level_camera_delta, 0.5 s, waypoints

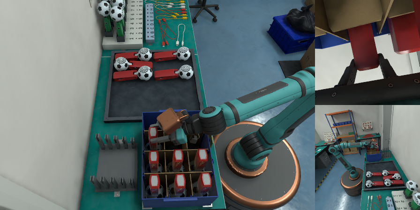R -16 784 391, -93 38 -4, 4 0 -100, 48. Base. Camera 1014, 0 83 55, 100 0 0

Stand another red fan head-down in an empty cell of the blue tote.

R501516500500500500490 B500500500
